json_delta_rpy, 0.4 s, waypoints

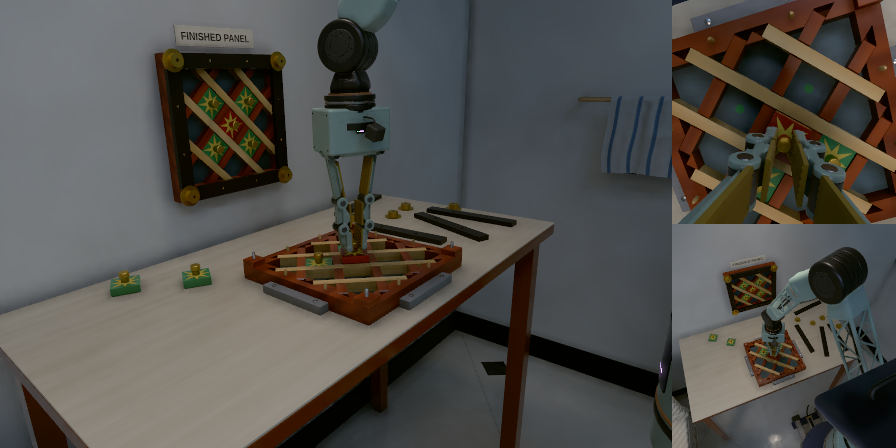R 635 219 73, 0 0 -100, 41 91 0, 16. Base. Camera 92 876 359, 64 -71 -29, -75 -66 -3

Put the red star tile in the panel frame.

{"arm": {"position": {"x": 0.0, "y": 0.3, "z": -18.3}, "rotation": {"roll": 0.0, "pitch": -0.1, "yaw": 0.0}, "grip": 0.00}, "base": {"forward": -0.1, "left": 0.0, "turn_left": 0.0}}
